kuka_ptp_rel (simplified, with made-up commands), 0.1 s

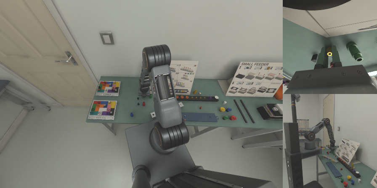R joints 3 47 116 1 18 16, 447 -17 23, -1 0 -100, -33 -95 0, 15. Torso joints 571. Base. Camera 7 146 785, 52 -16 -84, -30 -95 0

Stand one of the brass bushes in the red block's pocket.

GRIP(0.0)
